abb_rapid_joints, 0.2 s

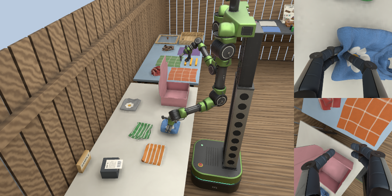R joints 57 -2 122 55 -94 105, 409 -487 273, 37 -8 -92, -81 -51 -28, 40, tips 0 -29 146, 12 28 146, -12 28 147. L joints 30 -7 91 42 -93 53, 432 313 36, 29 0 -96, 0 -100 0, 0, tips 0 7 140, 12 -9 144, -12 -10 144. Torso joints 757. Base. Camera 167 1668 1299, 24 -79 -56, -97 -25 -7
T_ROB_R: MoveAbsJ [56.6,-2.2,122.0,55.3,-93.9,105.0], vmax, fine, tool0;
T_ROB_R: g_MoveTo 39.5;
T_ROB_R: Set_thumb [0.0,-28.9,145.5];
T_ROB_R: Set_index [11.5,27.5,146.4];
T_ROB_R: Set_middle [-11.5,27.9,146.7];
T_ROB_L: MoveAbsJ [29.8,-7.0,91.2,42.2,-92.8,52.8], vmax, fine, tool0;
T_ROB_L: g_MoveTo 0.0;
T_ROB_L: Set_thumb [0.0,6.6,140.4];
T_ROB_L: Set_index [11.5,-9.0,144.1];
T_ROB_L: Set_middle [-11.5,-9.8,144.3];
Set_torso [756.8];
Set_base [0.0,0.0,0.0];

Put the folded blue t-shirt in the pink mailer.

T_ROB_R: g_MoveTo 39.4;
T_ROB_R: Set_thumb [0.0,-29.1,145.5];
T_ROB_R: Set_index [11.5,27.7,146.4];
T_ROB_R: Set_middle [-11.5,28.1,146.7];
T_ROB_L: MoveAbsJ [28.7,-8.3,96.9,42.6,-95.3,56.6], vmax, fine, tool0;
T_ROB_L: Set_thumb [0.0,-7.2,133.3];
T_ROB_L: Set_index [11.5,5.0,138.1];
T_ROB_L: Set_middle [-11.5,4.1,138.1];
